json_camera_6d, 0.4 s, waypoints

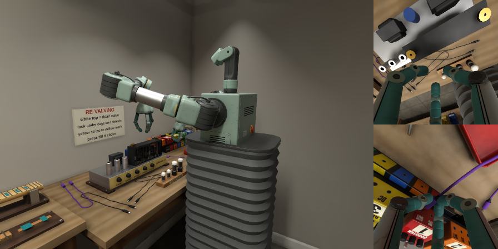R -77 125 1563, -19 95 25, -42 15 -90, 6, tips 0 -14 144, 7 7 143, -3 8 142. L -227 27 1083, -1 99 17, 52 -14 84, 31, tips 0 24 147, 20 -12 146, -20 -12 146. Base. Camera 482, 1 -98 -17
{"right": {"position": [-0.077, 0.125, 1.563], "rotation": [0.889, 0.279, -0.364, -0.416, 0.154, -0.896], "gripper": 0.006, "thumb": [0.000, -0.014, 0.144], "index": [0.007, 0.007, 0.143], "middle": [-0.003, 0.008, 0.142]}, "left": {"position": [-0.227, 0.027, 1.083], "rotation": [-0.855, -0.094, 0.510, 0.518, -0.142, 0.843], "gripper": 0.031, "thumb": [0.000, 0.024, 0.147], "index": [0.020, -0.012, 0.146], "middle": [-0.020, -0.012, 0.146]}, "base": [0.000, 0.000, 0.000]}

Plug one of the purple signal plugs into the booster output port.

{"right": {"position": [-0.095, 0.122, 1.574], "rotation": [0.889, 0.280, -0.364, -0.415, 0.154, -0.896], "gripper": 0.025, "thumb": [0.000, 0.014, 0.125], "index": [-0.022, -0.012, 0.115], "middle": [0.022, -0.013, 0.115]}, "left": {"position": [-0.227, 0.027, 1.083], "rotation": [-0.855, -0.093, 0.510, 0.518, -0.143, 0.843], "gripper": 0.032, "thumb": [0.000, 0.024, 0.147], "index": [0.021, -0.012, 0.147], "middle": [-0.021, -0.012, 0.147]}, "base": [0.000, 0.000, 0.000]}
